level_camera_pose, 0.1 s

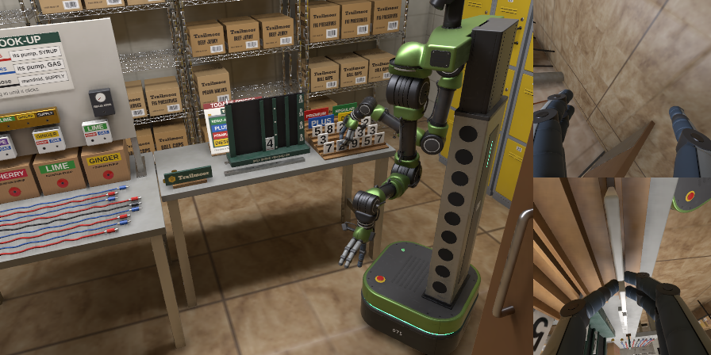R 330 962 2011, -40 90 -18, 31 -5 -95, 3, tips 0 -11 147, 12 9 147, -12 9 148. L 252 1067 1221, -38 81 -45, 52 59 62, 126, tips 0 75 145, 12 -74 147, -12 -74 147. Base. Camera 1760, -3 49 87, 100 6 0
R583741753460590482531495405003t500500500i500500500m500500500 L563767555462581455552559562126t500500500i500500500m500500500 B500500500

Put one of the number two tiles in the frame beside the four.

R583740753460590482531495405000t500509495i500495496m500493496
